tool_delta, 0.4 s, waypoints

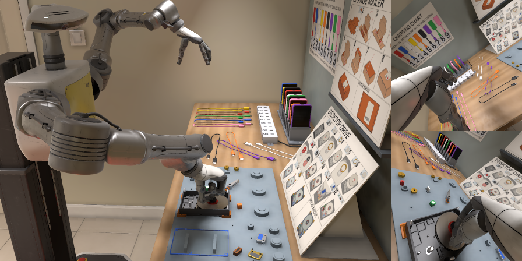R 32 623 958, 5 100 3, 87 -6 49, 0, tips 18 40 122, 20 54 120, 7 48 68, -11 46 60. L -18 326 1558, 0 100 0, -100 0 9, 104, tips 9 10 133, 25 -112 135, 6 -113 135, -11 -113 131. Base. Camera 662, -1 38 92, 100 2 0

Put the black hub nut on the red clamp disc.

R495503488500500500512t499490500i498517504m500499511r500498510 L499499501 B500500500
